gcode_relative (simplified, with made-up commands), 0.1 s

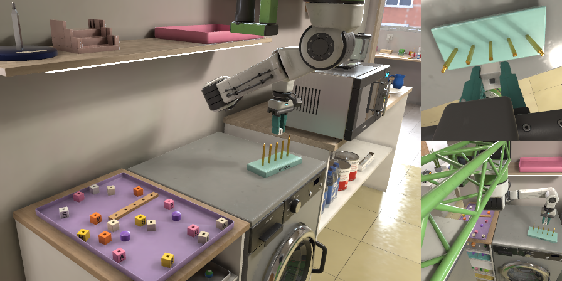R 629 -311 157, 0 0 -100, -12 -99 0, 23. Base. Camera -88 896 624, 62 -70 -35, -74 -67 3

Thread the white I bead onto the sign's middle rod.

G91 G1 X-0.1 Y0.2 Z-8.7 A0.0 B0.0 C0.0 S13.7
